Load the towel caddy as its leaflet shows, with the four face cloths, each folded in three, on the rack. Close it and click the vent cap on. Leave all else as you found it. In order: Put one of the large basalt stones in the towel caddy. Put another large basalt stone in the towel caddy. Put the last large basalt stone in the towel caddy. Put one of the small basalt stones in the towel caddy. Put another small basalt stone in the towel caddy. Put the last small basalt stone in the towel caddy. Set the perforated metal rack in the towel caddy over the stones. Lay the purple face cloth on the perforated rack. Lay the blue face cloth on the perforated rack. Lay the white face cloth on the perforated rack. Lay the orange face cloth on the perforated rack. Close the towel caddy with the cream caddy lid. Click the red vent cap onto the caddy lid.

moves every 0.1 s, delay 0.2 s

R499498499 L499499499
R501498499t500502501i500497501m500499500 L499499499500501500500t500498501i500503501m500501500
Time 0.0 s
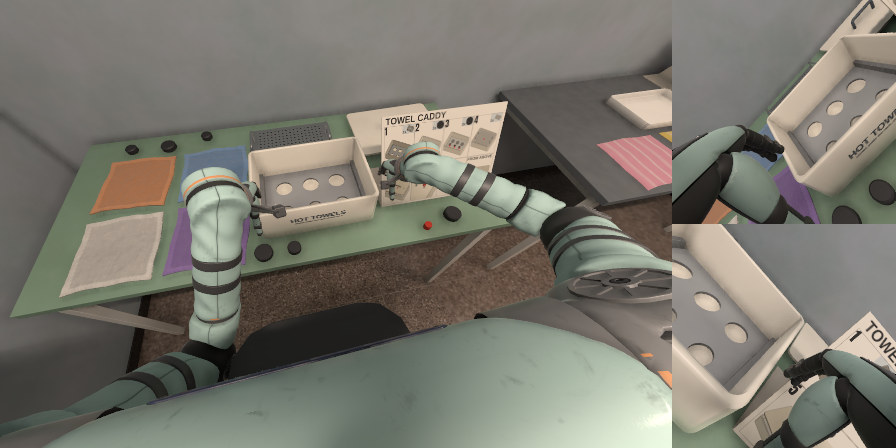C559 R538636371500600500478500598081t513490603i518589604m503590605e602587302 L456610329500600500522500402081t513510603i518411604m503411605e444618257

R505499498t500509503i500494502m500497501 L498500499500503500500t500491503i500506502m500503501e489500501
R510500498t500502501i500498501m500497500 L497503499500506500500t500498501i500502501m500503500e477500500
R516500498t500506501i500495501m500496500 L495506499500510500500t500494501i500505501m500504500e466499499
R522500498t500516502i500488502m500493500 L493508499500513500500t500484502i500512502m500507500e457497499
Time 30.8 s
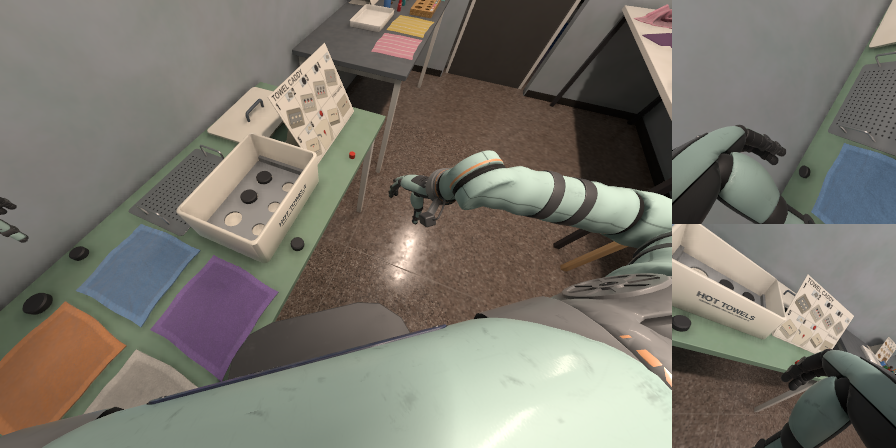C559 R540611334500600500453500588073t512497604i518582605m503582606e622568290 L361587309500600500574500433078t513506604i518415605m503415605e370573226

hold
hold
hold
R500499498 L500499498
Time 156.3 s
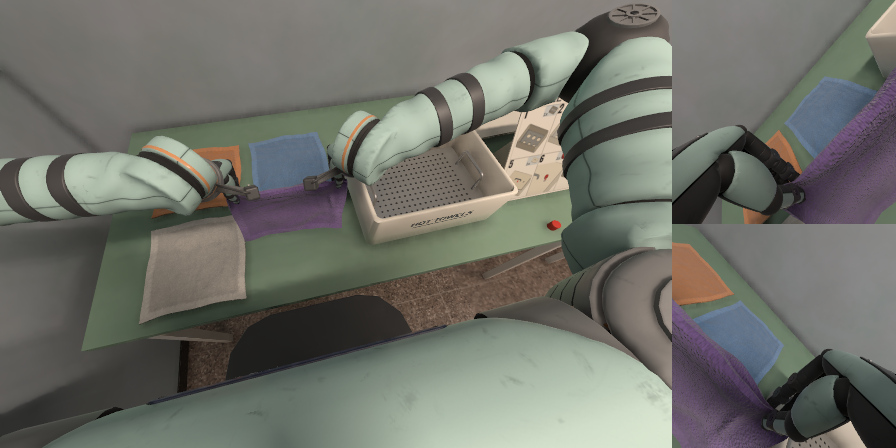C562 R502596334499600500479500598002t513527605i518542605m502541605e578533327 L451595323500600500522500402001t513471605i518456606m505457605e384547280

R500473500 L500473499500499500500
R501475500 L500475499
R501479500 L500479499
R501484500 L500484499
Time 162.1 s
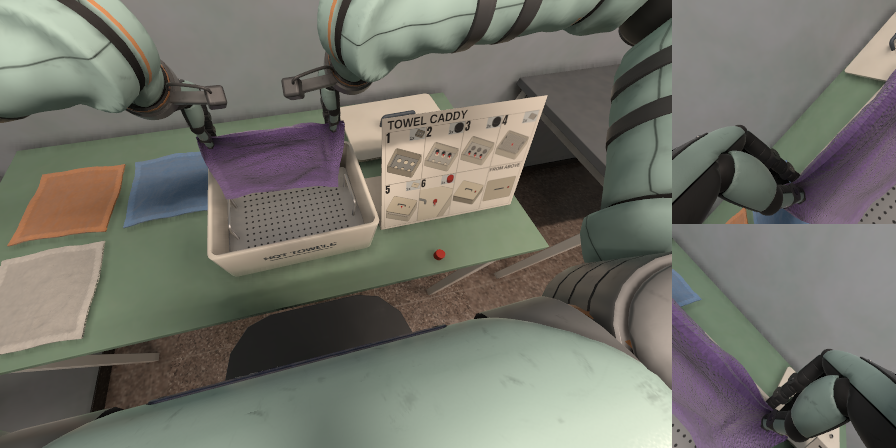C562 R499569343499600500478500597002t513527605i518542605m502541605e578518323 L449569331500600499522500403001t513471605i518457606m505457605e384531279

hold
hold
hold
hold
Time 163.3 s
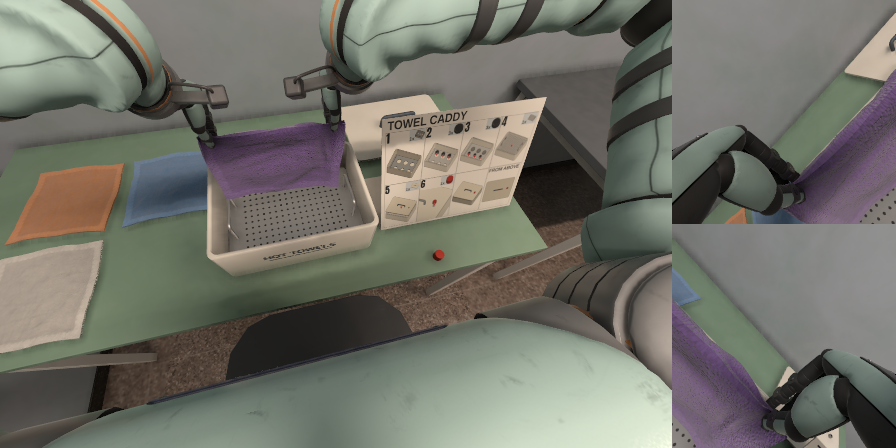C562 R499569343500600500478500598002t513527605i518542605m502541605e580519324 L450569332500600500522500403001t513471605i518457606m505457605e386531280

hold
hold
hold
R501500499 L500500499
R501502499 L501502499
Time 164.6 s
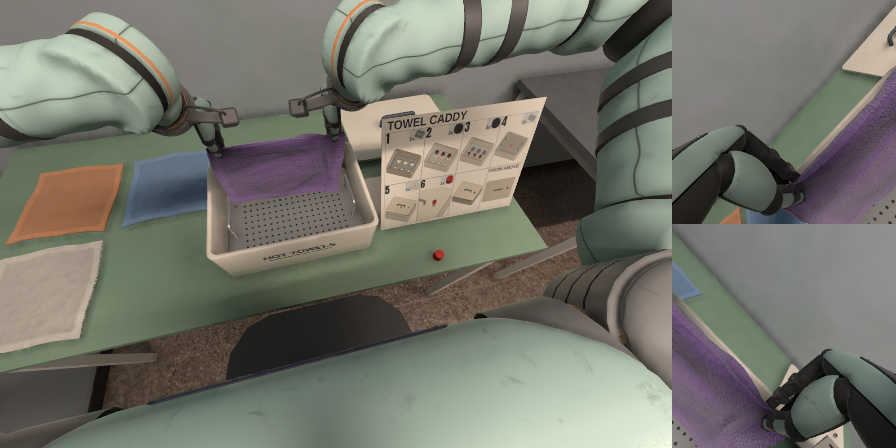C562 R500578344500600500478500598002t513527605i518542605m502541605e579524325 L450577332500600499522500403001t513471605i518457606m505457605e386537281

R501513501 L501512500
R501513501500499500500 L501512501501499500500
R501512500 L501513500
R501512500 L501512500
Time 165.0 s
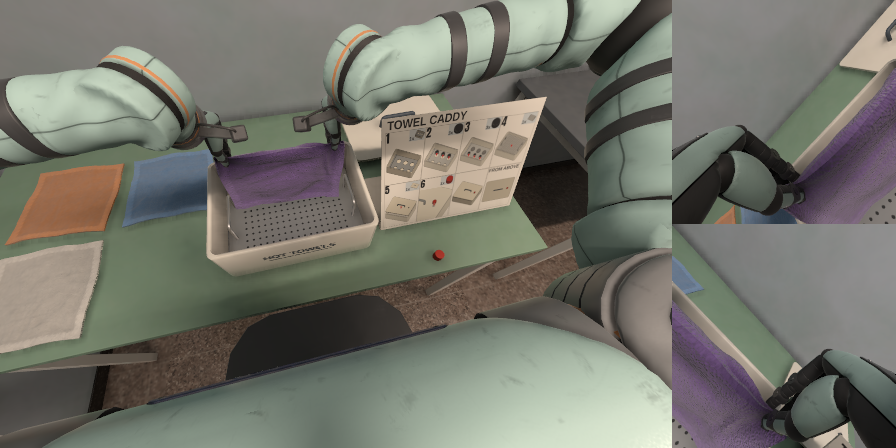C562 R500584345500600500478500597002t513527605i518542605m502541605e579528326 L450584333500600500523500403001t513471605i518457606m505457605e386541282

R501512500 L501512500
R501512500 L501512499
R501513499 L500513499
R500513498 L500513499
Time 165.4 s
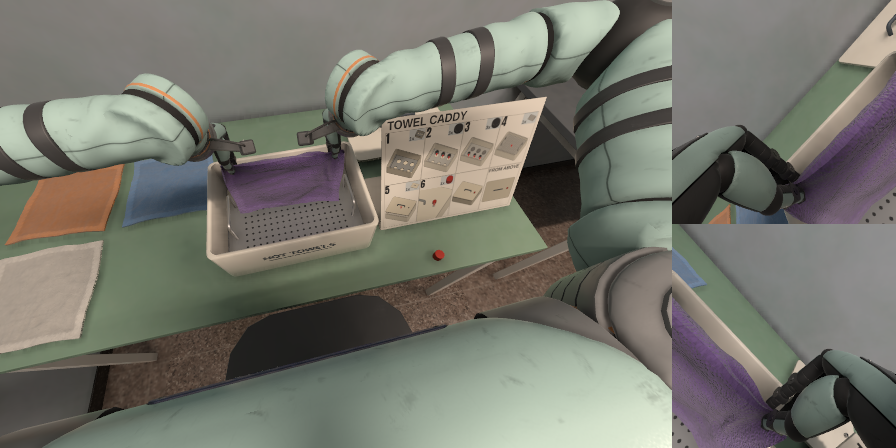C562 R500590345500600500477500597002t513527605i518542605m502541605e579533327 L451590334500600500523500403001t513471605i518457606m505457605e386545282

R500512498 L500512498
R501512499 L500512498
R501512499 L501512498
R501513497 L501512498
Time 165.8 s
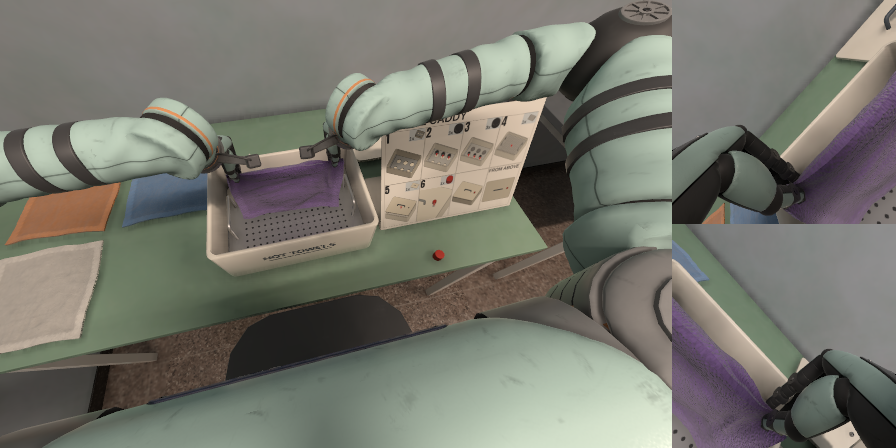C562 R500596345500600500477500597002t513527605i518542605m502541605e579537328 L451596334500600500523500403001t513471605i518457606m505457605e386550282

R501512495 L501511496499500500500
R501511493499500500500 L501511493498500500500
R502510492498500499500 L501510492498500500500
R502509491498500499500 L502509491498500499500
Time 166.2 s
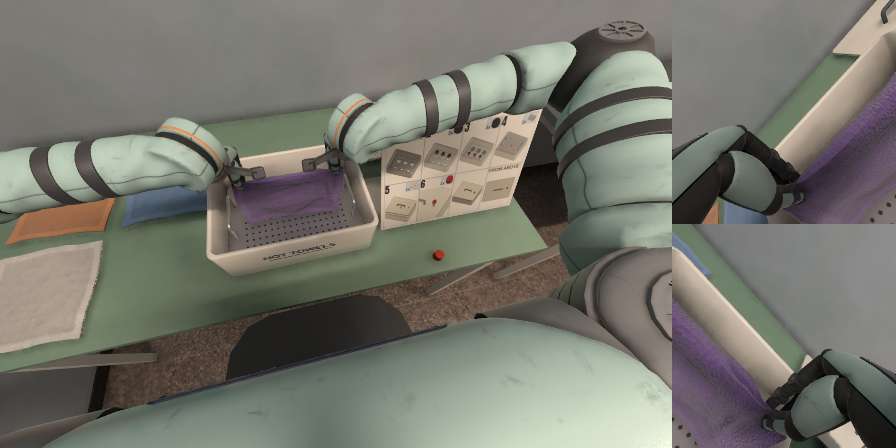C562 R500602344500600499477501597002t513527605i518542605m502541605e579541328 L451602332500600499523499403001t513471605i518457606m505457605e387553282

R503508490497500500500 L503509490498500499500
R503508490497500500500 L503509489498500500500
R503509490498500499500 L503508490497500500500
R503509490498500499500 L502508490497500499500
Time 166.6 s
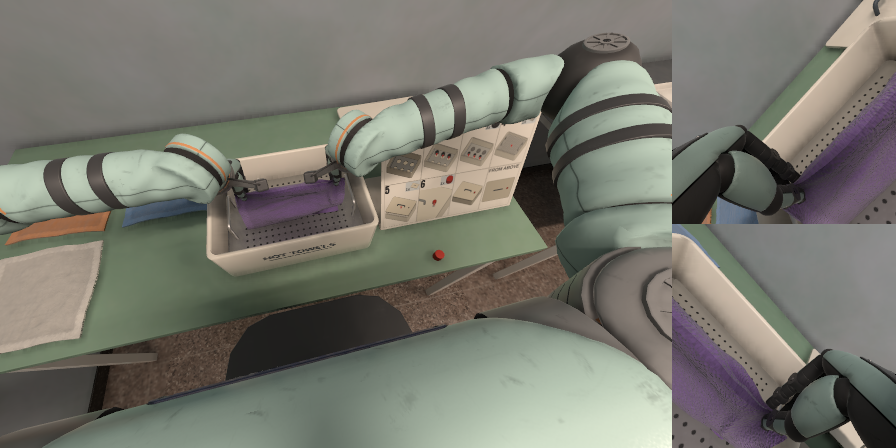C562 R501607340501600495477505597002t513527605i518541605m502541605e579543328 L452607329501600496523496403001t513471605i518457606m505457605e387556281

R502509490497500499500 L502509490497500499500
R502509490497500499500 L502509490
R503508490498500500500 L502509490498500500500
R503508490498500500500 L502508490497500499500
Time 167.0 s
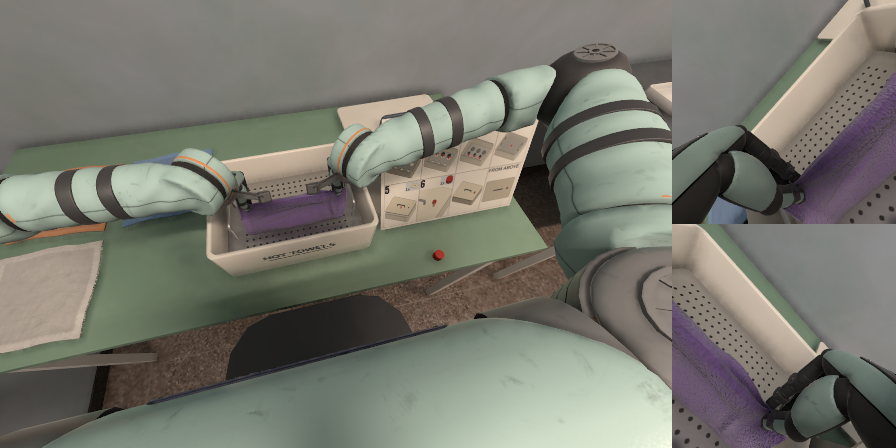C562 R502612336502600491477509597002t513527605i518541605m502541605e578546328 L453612325502600492523491403001t513471605i518457606m505457605e387559281

R503509490497500499500 L503508490497500499500
R503509490497500499500 L503509490498500500500
R502509490498500500500 L502509490498500500500
R502509490498500500500 L502509490497500499500
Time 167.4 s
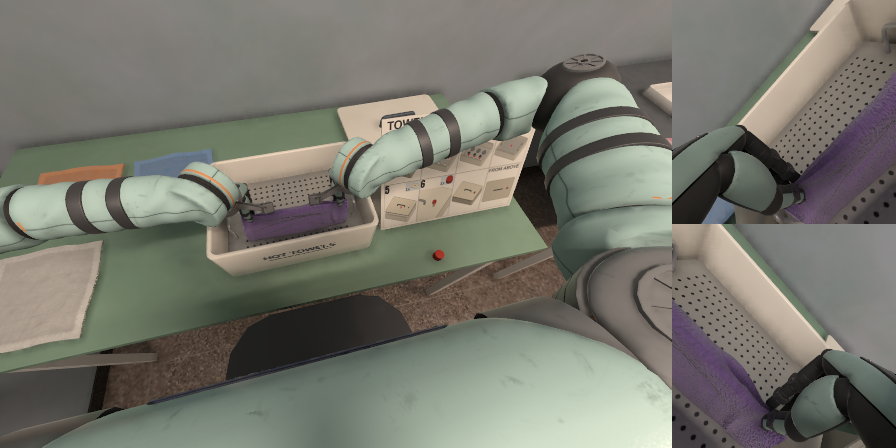C562 R503616332503599488477513597002t513527605i518541605m502540605e578549328 L454616320503599488523488403001t513471605i518457606m505457605e387561280

R502508491498500499500 L502508491497500499500
R502506492498500499500 L502506493
R502504494 L502504495499500500500
R501502497499499500500 L501502496
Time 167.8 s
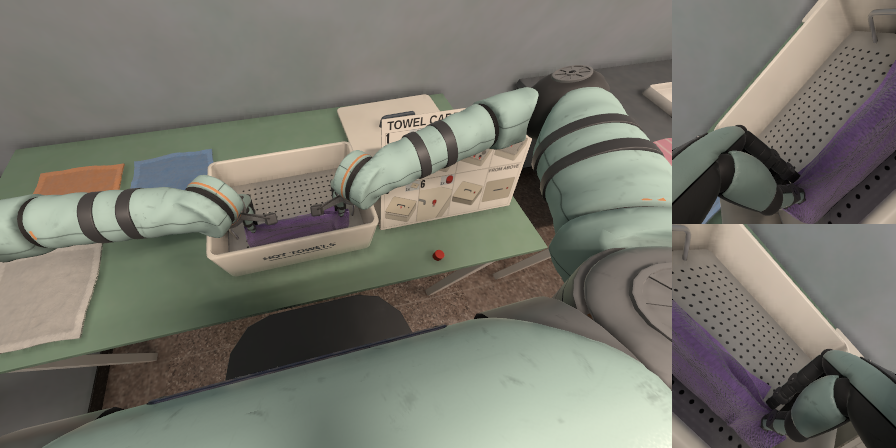C562 R504621328503599484478516596002t513526605i518541605m502540605e578552328 L455621317503599484523484404001t513471605i518457606m505457605e387564280

R501500498 L500500497499500500500
hold
hold
hold
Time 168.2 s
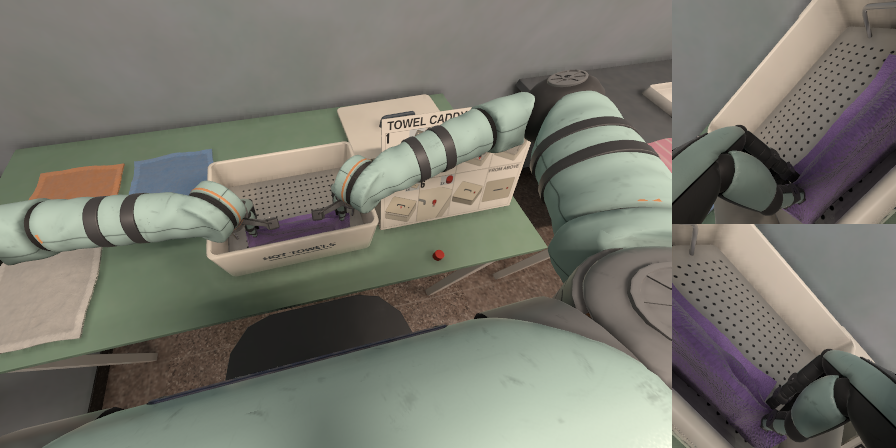C562 R505622327504599483477517596002t513526605i518541605m502540605e578552328 L455622315503599483523483404001t513471605i518457606m505457605e387564280

hold
hold
hold
hold
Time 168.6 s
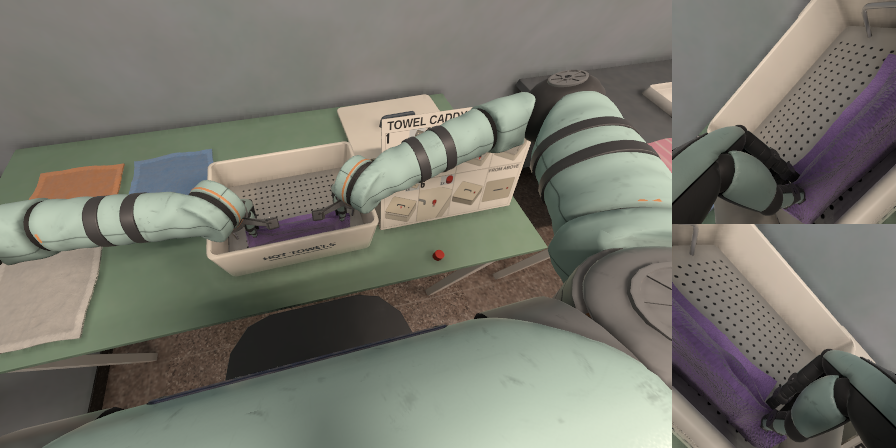C562 R505622327504599483477517596002t513526605i518541605m502540605e578552328 L455622315503598483523483404001t513471605i518457606m505457605e387564280

hold
hold
hold
R500499499498500499500 L500499498498500499500
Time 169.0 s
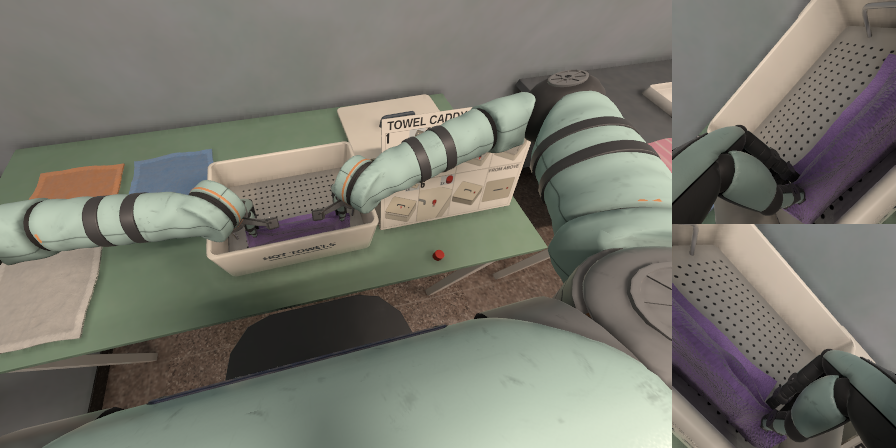C562 R505622327504599483477517596002t513526605i518541605m502540605e578552328 L455622315503598483523483404001t513471605i518457606m505457605e387564280

R500499498495500499500 L500499498495500498500
R500500497492500498500 L500500497492500498500
R501500496490501497500 L500500496490500498500
R500500496489500498500 L500500497490500497500
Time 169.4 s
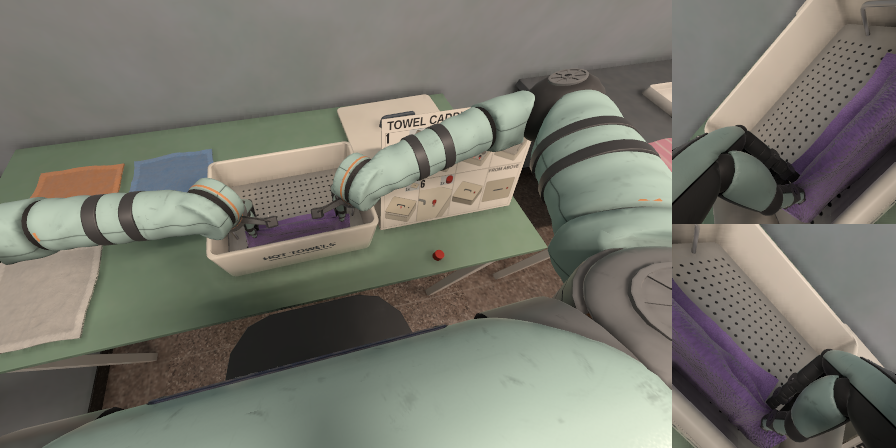C562 R505622327505597478477523595002t513526605i518541605m502540605e578552328 L455622315505597478523477405001t513471605i518457606m505457605e387564280

R500501497490500498500 L500501497490501497500
R500503498491500497500 L500503497490501498500
R500504499492500498500 L500504499492500498500
R500506502495500499500 L499506502495500499500
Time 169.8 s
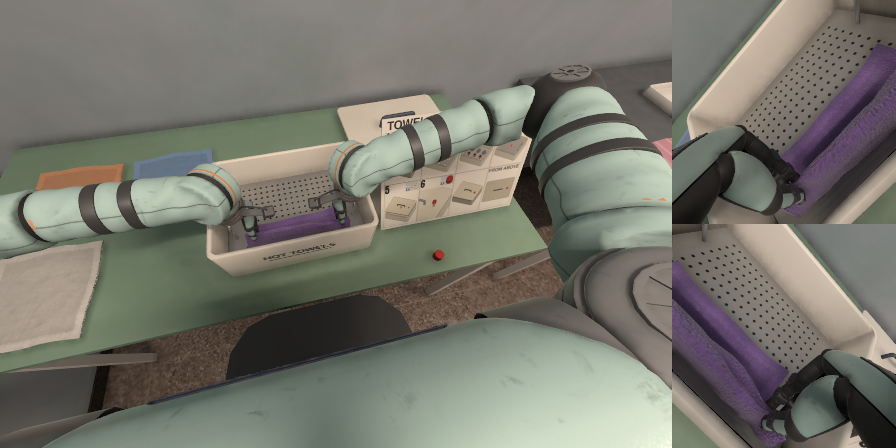C562 R505623325509592463479538590002t513526605i518541605m502540605e577551328 L455623313509592463521462410001t513471605i518457606m505457605e387563280

R499507506 L498507505
R498505508 L497505508
R498503509 L497503509
R498503510 L498503510
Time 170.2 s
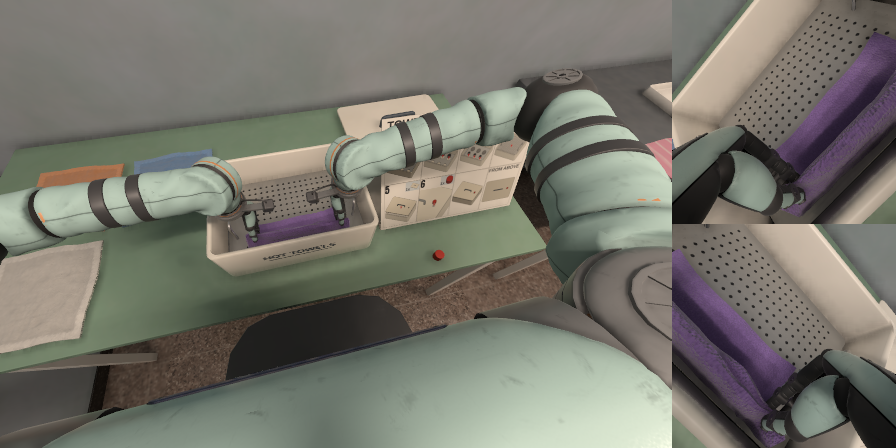C562 R504626327510590457480544587002t513526605i518541605m502540605e576553328 L454626315510590457520456413001t513471605i518457606m505457605e388564280

R498503510 L498503510
R498503510 L497503510
R498503510 L497503510
R498504510 L497504509
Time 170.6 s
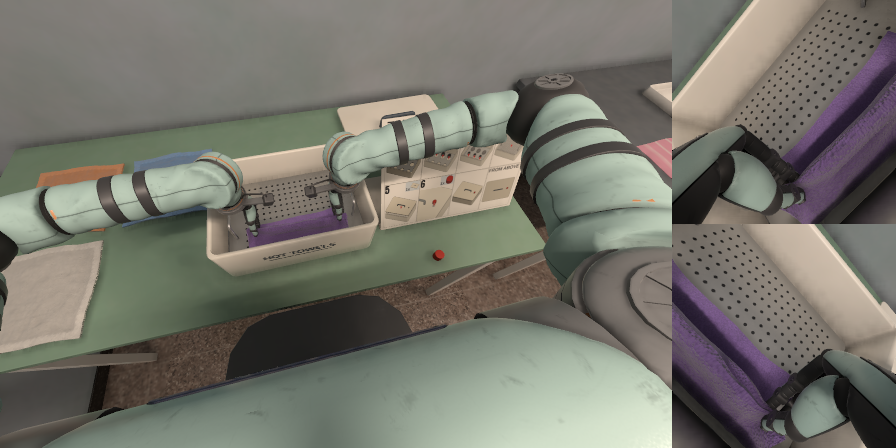C562 R503628331510590457480544587002t513526605i518540605m502540605e574555328 L453628320510590457520456413001t513471605i518457606m505457605e389565281

R498504509 L498504509501500500500
R498505508501500500500 L498505508
R498506508 L497506508501500500500
R498506508501500501500 L497506508
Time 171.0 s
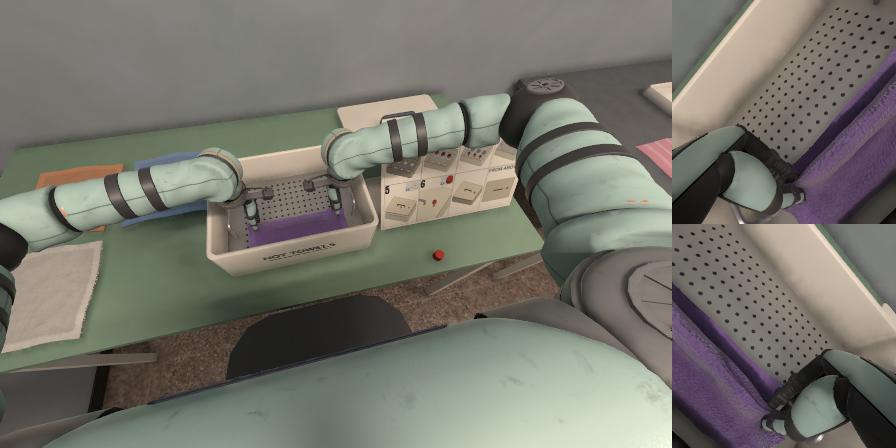C562 R502631336510590457480544587002t513526605i518541605m502540605e573556328 L452631324510590457520456412001t513471605i518457606m505457605e391567282

R499506508 L498506508501500500500
R499507508501500500500 L499506507
R499507506 L499507506
R499506504 L499506504
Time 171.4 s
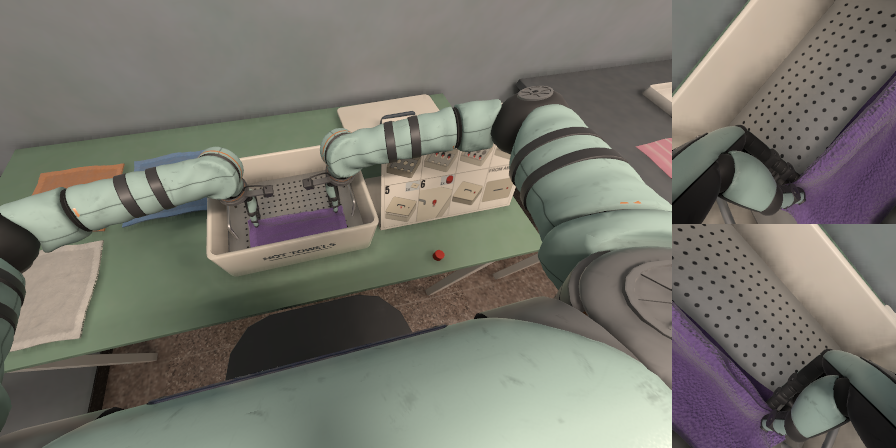C562 R501634340510590458479543588002t513526605i518541605m502540605e571559328 L451634328510590458520457412001t513471605i518457606m505457605e392569282

R500504502 L499504502
R500501500 L499502501
hold
hold
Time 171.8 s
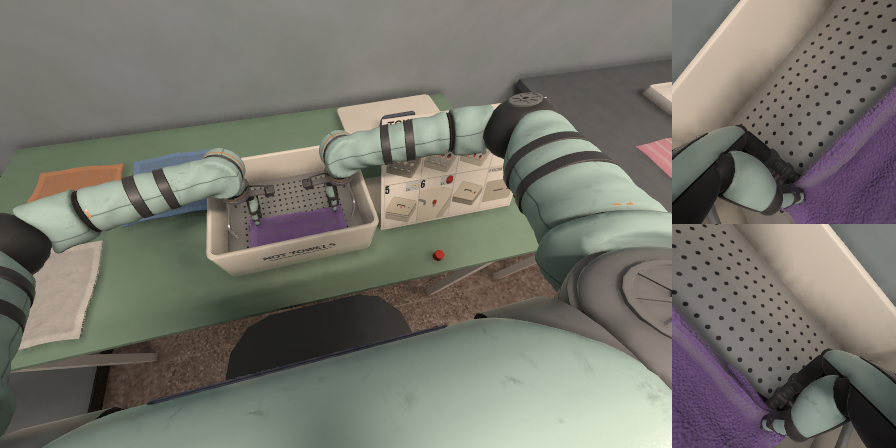C562 R500637342510590458479543588002t513526605i518541605m502540605e570561328 L451637330510590458520457412001t513471605i518457606m505457605e393571282

R501500500 L500499499501500500500
R500500501501500500500 L500499500
R500500502 L500500501
R500500502 L500500501
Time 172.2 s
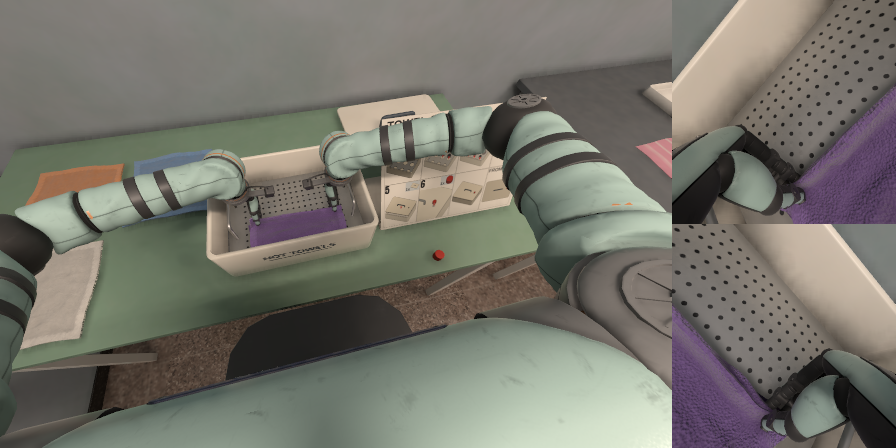C562 R500637343510591459479542588002t513526605i518541605m502540605e570561328 L451637331510591459520458412001t513471605i518457606m505457605e393571282

hold
R501499499
hold
hold
Ri497481490
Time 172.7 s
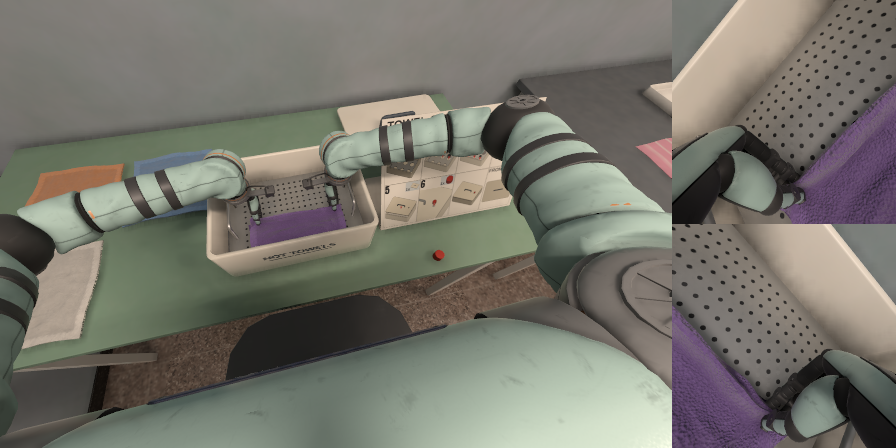C562 R500638343510591459479542588002t513526605i518541605m502540605e570561328 L451638331510591459520458412001t513471605i518457606m505457605e394571282

Rt502524491i498489495m502498498 Lt502478491i499512494m499503497
Rt501507497i500505500m501510500 Lt501495497i500497499m499493499
Rt500496499i500516501m501517501 Lt500507499i500486500m499488500
Rt499493499i498518500m501514500 Lt499510500i497484500m500486500
Rt499491500i498517499m501513500 Lt499512500i498485499m500489500
Rt500495500i499507499m500506500 Lt500506500i498494499m500495500
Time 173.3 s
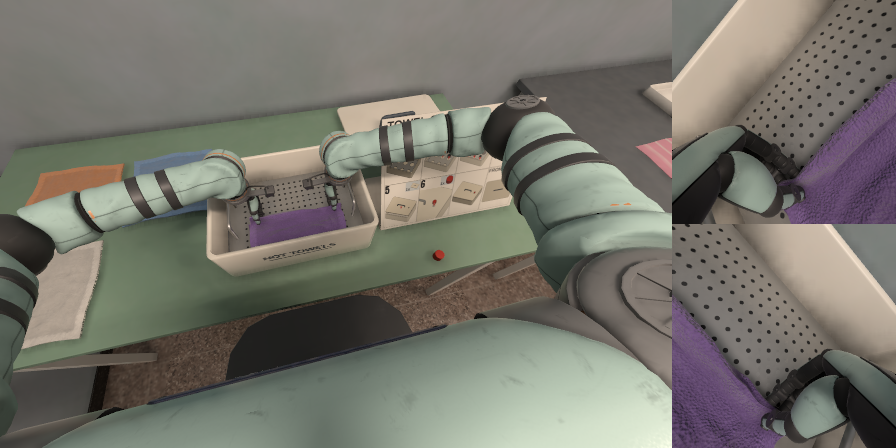C562 R500638343510591459479542588012t513526604i519549606m503552605e570561328 L450638331510591459520458412011t513472604i519449606m503448605e394571282

Ri499501500m500502500 Lt500502500i499499500
hold
Ri500499500
Rt500501500 Li500501500
hold
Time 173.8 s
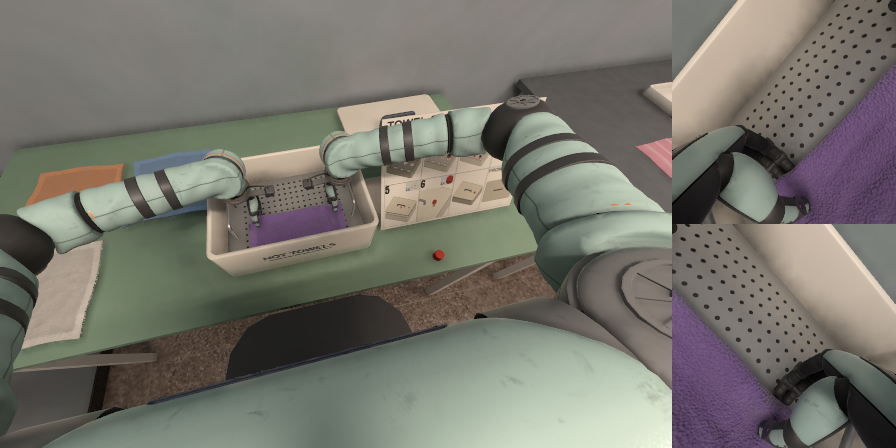C562 R500638343510591459479542588026t513520604i518559605m504559605e570561328 L450638331510591459520458412027t513480604i518441605m503441605e394571282

hold
R500496500 L500496500501499501500
R499492501 L500492501
R499485502 L499486502500500500500
R499480503501500501500 L499480503
R499475502 L499475503501500501500e498490503
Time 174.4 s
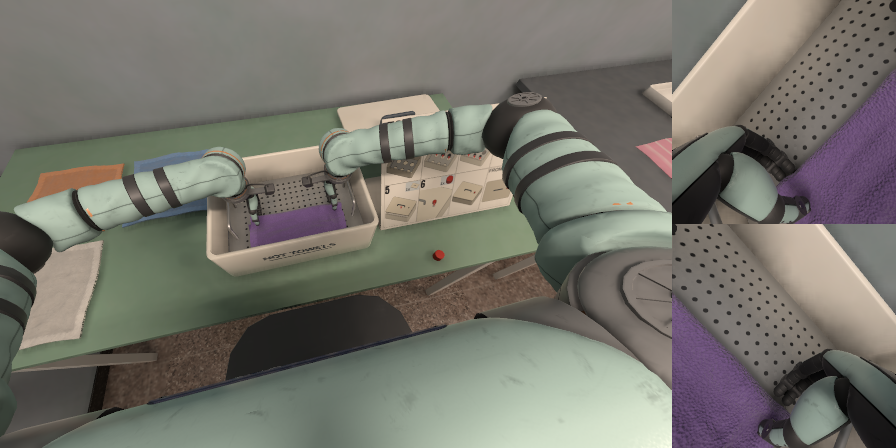C562 R500635344510591459479542588026t513520604i518559605m504559605e570559328 L450635332510591460521459412027t513480604i518441605m503441605e393569283

R500472501502500501500 L500472502503500501500
R500471500504500501500 L500471500503500501500
R500470499504500501500 L501470500504500501500
R501471499503500501500 L500471499504500501500
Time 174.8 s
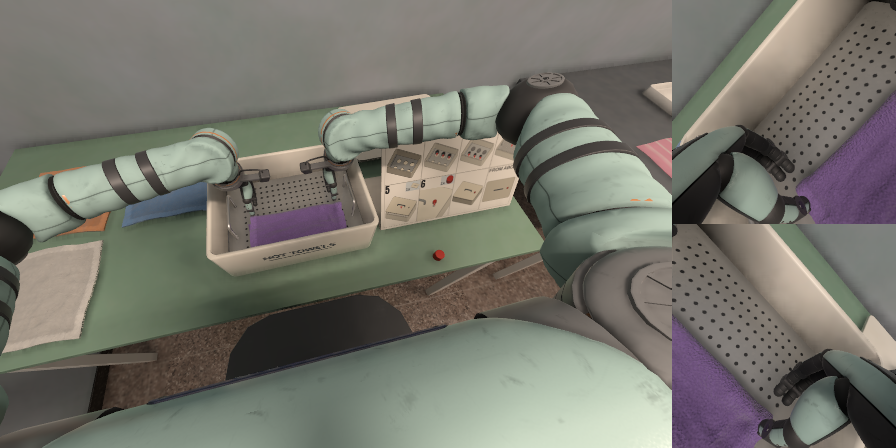C562 R499623345508592463479538590026t513520604i518559605m504559605e572552329 L450623333509592463522462410027t513480604i518441605m503441605e391563284

R500472499504500500500 L500471499503500501500
R500474500504500500500 L500474500503500501500
R500477500503500501500 L501478499503500501500
R500483499 L501484499
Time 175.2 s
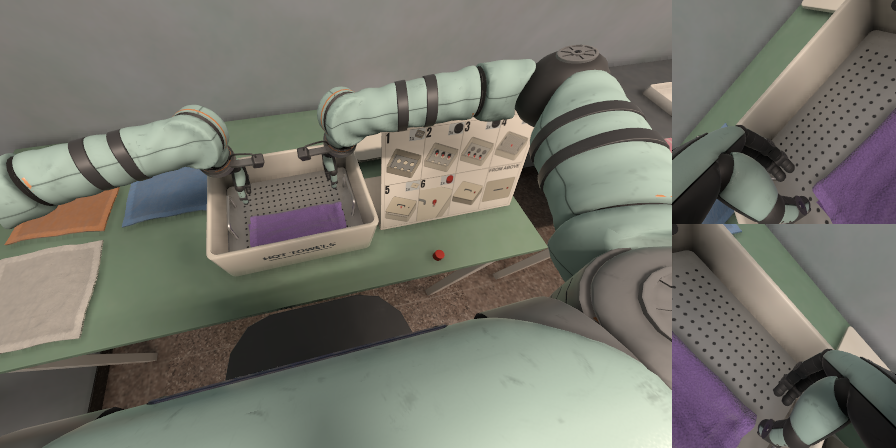C562 R500611345507595468478532592026t513520604i518559605m504559605e574544329 L450611334507595468522467408027t513480604i518441605m503441605e389556284

R501490499501500500500 L500489499501500500500
R501495499 L500494499
hold
hold
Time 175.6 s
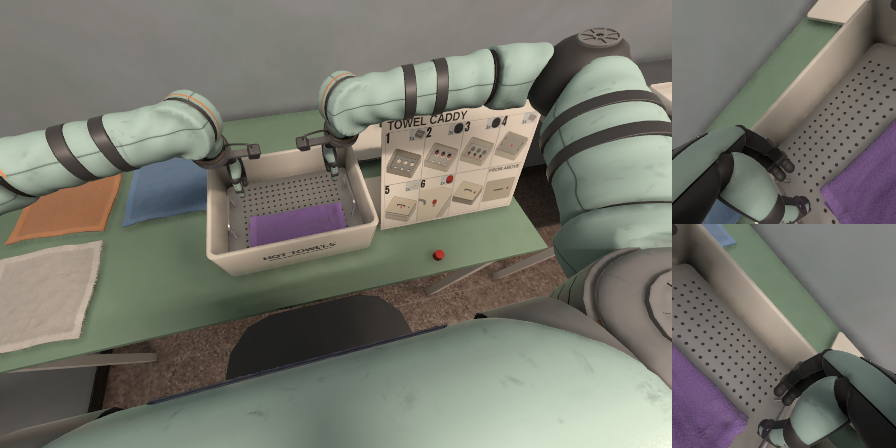C562 R500607346507595470478530593026t513520604i518559605m504559605e575541329 L450607334507595470522469407027t513480604i518441605m503441605e389553284

hold
B500505500
B501515500
R497498498 B501525500
B502535501
